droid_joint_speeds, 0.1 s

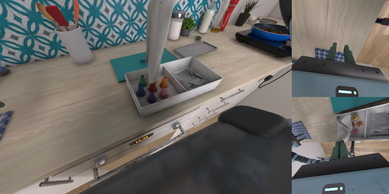R joints 151 38 -73 79 -56 111 -123, 482 -198 1221, 0 34 -94, 2 -94 -34, 3. L joints 143 51 -87 108 109 -105 -31, 462 255 1038, 0 1 -100, -100 1 0, 24. Torso joints 343. Base. Head -24 52. Camera 204 -31 1237, 57 -25 -78, -41 -91 0

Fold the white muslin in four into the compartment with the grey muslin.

[0.03, 0.53, 0.04, 0.08, 0.15, 0.19, -0.21, 1.00, 0.01, 0.00, 0.01, 0.00, 0.01, -0.01, 0.01, 0.78, -0.005, 0.000, 0.000, 0.00, 0.00, 0.00]
